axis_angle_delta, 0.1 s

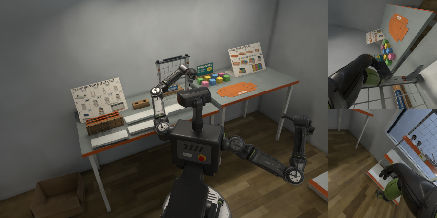R 290 -581 866, 7 -5 -100, 86 -50 8, 42, tips 15 18 124, 24 75 125, 6 75 125, -10 40 66, -21 39 59. L 704 223 992, 49 38 -78, -72 69 -12, 0, tips 15 -39 124, 23 -51 125, 6 -53 125, -10 -43 56, -22 -41 51. Base. Camera -976 -238 1798, 78 34 -53, 36 -93 -7

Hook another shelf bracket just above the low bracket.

right position: 0.0 0.0 0.0; thumb: 0.0 -0.1 0.0; middle: 0.0 0.1 0.0; ring: 0.0 0.0 0.0; little: 0.0 0.0 0.0
left position: 0.2 0.2 0.0; thumb: 0.3 -1.1 -0.3; index: -0.2 0.7 -0.3; middle: -0.1 0.5 -0.2; ring: 0.0 0.0 0.0; little: 0.0 0.0 0.0
base: 0.0 0.0 0.0
